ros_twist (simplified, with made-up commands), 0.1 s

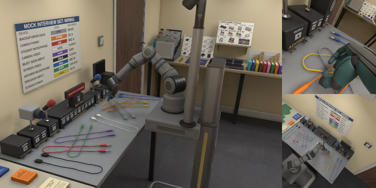R 555 -141 57, 34 0 -94, 0 -100 0, 10, tips 14 23 90, 15 55 92, 5 36 63. Base. Camera -244 1471 806, 31 -88 -36, -94 -34 4

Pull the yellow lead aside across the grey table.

twist: {linear: {x: 0.098, y: 0.002, z: -0.033}, angular: {x: 0.00, y: 0.00, z: 0.00}}
gripper: {position: 0.010}
thumb: {thumb_x: 0.000, thumb_y: 0.000, thumb_z: 0.000}
index: {index_x: 0.000, index_y: 0.000, index_z: 0.000}
middle: {middle_x: 0.000, middle_y: 0.000, middle_z: 0.000}
cmd_vel: {linear: {x: 0.000, y: 0.000}, angular: {z: 0.00}}
